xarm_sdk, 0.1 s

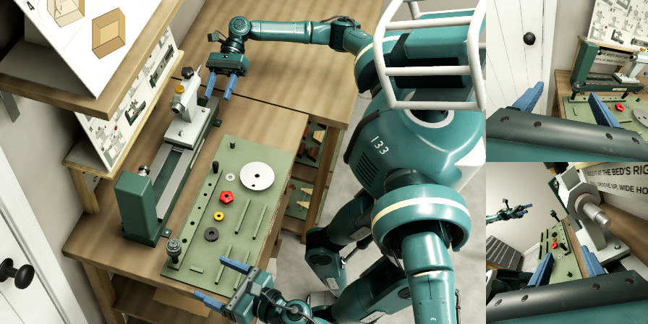R 469 -312 157, 25 90 -35, 87 -37 -33, 53. L 445 257 197, 83 -49 -26, -51 -86 -1, 86. Base. Camera 406 776 1324, -1 -59 -80, -100 -3 4
right.set_servo_cartesian([469.3, -312.3, 157.1, -136.5, -61.2, 27.4])
right.set_gripper_position(408)
left.set_servo_cartesian([444.7, 257.0, 196.5, -176.9, -74.8, -33.7])
left.set_gripper_position(664)
base.move(0.0, 0.0, 0.0)

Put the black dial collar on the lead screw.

right.set_servo_cartesian([458.8, -263.0, 138.8, -160.0, -58.5, 51.3])
left.set_servo_cartesian([445.0, 257.1, 196.4, -176.9, -74.8, -33.8])
